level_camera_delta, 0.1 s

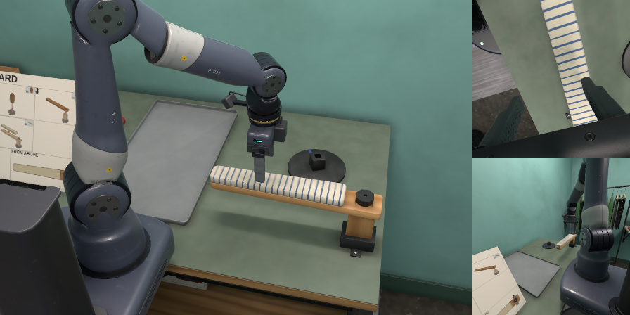R 44 770 896, 2 100 1, 26 -1 96, 77. Base. Camera 1008, -1 64 77, 100 2 0

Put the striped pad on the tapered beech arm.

R493467477499500501500 B500500500
